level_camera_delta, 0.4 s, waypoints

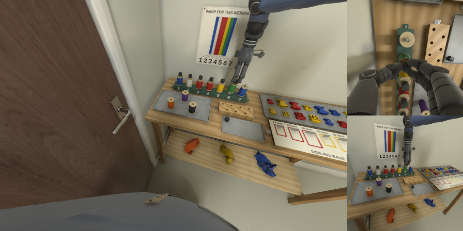R 369 403 635, 0 100 -7, -31 -6 -95, 10, tips 0 -17 175, 15 15 177, -15 16 177. Base. Camera 542, 0 76 65, 100 0 0

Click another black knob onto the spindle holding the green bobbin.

R500510500500500502508t500495500i500505500m500505500 B500500499
